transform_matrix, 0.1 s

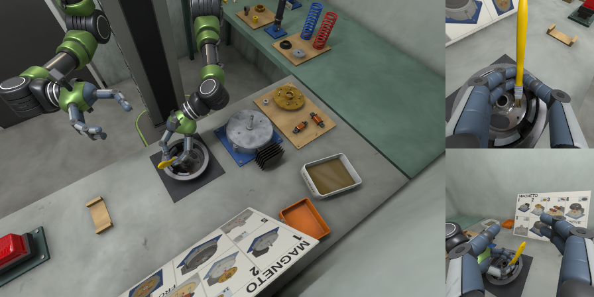R 497 -261 261, 91 41 0, 41 -91 0, 65, tips 0 -42 145, 12 41 146, -12 41 146. L 553 -179 58, 50 -64 -58, -79 -61 0, 5, tips 0 11 145, 12 -12 146, -12 -12 146. Base. Camera 884 -219 665, -40 28 -87, 54 84 1
right matrix: 0.003 0.406 0.914 0.497 -0.003 -0.914 0.406 -0.261 1.000 -0.004 -0.001 0.261; gripper: 0.065; thumb: 0.000 -0.042 0.145; index: 0.012 0.041 0.146; middle: -0.012 0.041 0.146
left matrix: 0.358 -0.789 0.500 0.553 -0.458 -0.615 -0.642 -0.179 0.814 0.001 -0.581 0.058; gripper: 0.005; thumb: 0.000 0.011 0.145; index: 0.012 -0.012 0.146; middle: -0.012 -0.012 0.146
base: 0.000 0.000 0.000

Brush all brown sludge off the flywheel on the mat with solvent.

right matrix: 0.003 0.407 0.914 0.498 -0.003 -0.914 0.407 -0.261 1.000 -0.004 -0.002 0.261
left matrix: 0.363 -0.777 0.514 0.559 -0.446 -0.629 -0.636 -0.180 0.818 0.002 -0.575 0.059; gripper: 0.000; thumb: 0.000 -0.009 0.135; index: 0.012 0.008 0.136; middle: -0.012 0.005 0.139
